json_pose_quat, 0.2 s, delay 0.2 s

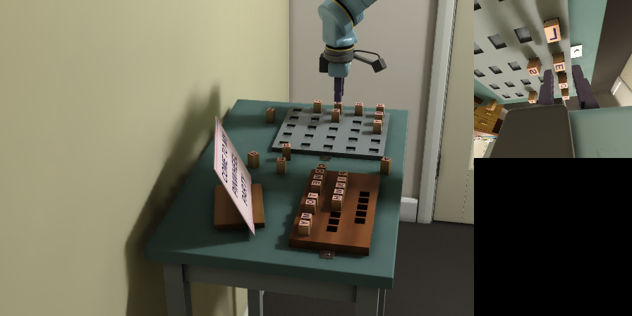R 584 -198 881, 0 0 -100, 1 -100 0, 27. Camera 405 1307 1516, 24 -85 -47, -97 -25 -4
{"arm": {"position": [0.584, -0.198, 0.881], "rotation": [0.002, -1.000, -0.004, 0.002], "gripper": 0.027}}

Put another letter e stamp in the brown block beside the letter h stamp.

{"arm": {"position": [0.584, -0.197, 0.871]}}
